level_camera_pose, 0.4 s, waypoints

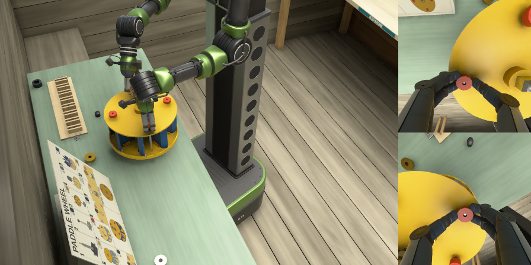R -253 1041 1250, 0 100 0, 14 0 99, 19, tips 0 -19 145, 12 17 146, -12 17 146. L -181 1041 1065, 0 100 0, -24 0 97, 20, tips 0 20 145, 12 -16 146, -12 -18 146. Base. Camera 1230, 0 71 70, 100 1 0
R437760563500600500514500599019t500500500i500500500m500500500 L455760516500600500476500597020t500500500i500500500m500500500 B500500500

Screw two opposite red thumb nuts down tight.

R437760563500600501449500586026t500496500i500504500m500505500 L455760516500600500419500559028t500505500i500496500m500497500
